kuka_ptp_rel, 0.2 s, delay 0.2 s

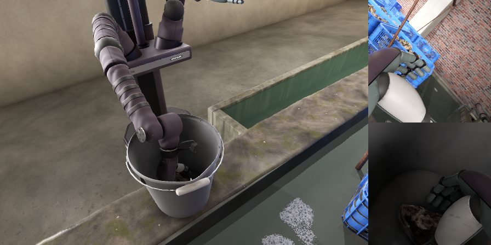R joints 13 82 3 37 134 -45 -98, 779 -225 33, 2 36 -93, 42 -85 -32, 78, tips 15 -4 140, 21 88 141, 4 88 139, -13 89 136, -28 92 121. L joints -23 -11 0 147 30 -49 43, 528 146 573, 78 -62 -8, -62 -78 -9, 114, tips 15 24 137, 21 -109 141, 4 -109 141, -13 -110 136, -28 -111 118. Torso joints 500. Camera 1179 -396 685, -69 35 -64, 52 85 -9

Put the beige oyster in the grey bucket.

R: PTP_REL {A1 -0.42, A2 -4.29, A3 0.90, A4 3.69, A5 -0.64, A6 -1.25, A7 0.58}
R: GRIP(78.4)
R: SET_middle({middle_x -1.0, middle_y -3.7, middle_z 0.3})
R: SET_ring({ring_x -0.1, ring_y -1.5, ring_z 0.1})
